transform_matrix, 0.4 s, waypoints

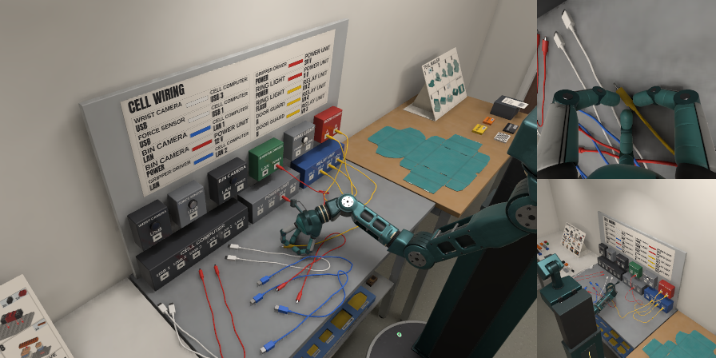R 271 -550 7, 47 -30 -83, -70 45 -56, 22, tips 0 -19 137, 17 10 136, -17 10 137. Base. Camera 962 9 976, -57 -55 -61, -70 72 1
matrix: -0.539 -0.697 0.472 0.271 -0.842 0.447 -0.302 -0.550 0.000 -0.561 -0.828 0.007; gripper: 0.022; thumb: 0.000 -0.019 0.137; index: 0.017 0.010 0.136; middle: -0.017 0.010 0.137
base: 0.000 0.000 0.000

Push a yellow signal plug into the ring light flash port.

matrix: -0.539 -0.698 0.472 0.272 -0.842 0.449 -0.299 -0.549 -0.003 -0.559 -0.829 0.003; gripper: 0.014; thumb: 0.000 -0.014 0.137; index: 0.013 0.008 0.136; middle: -0.012 0.008 0.136
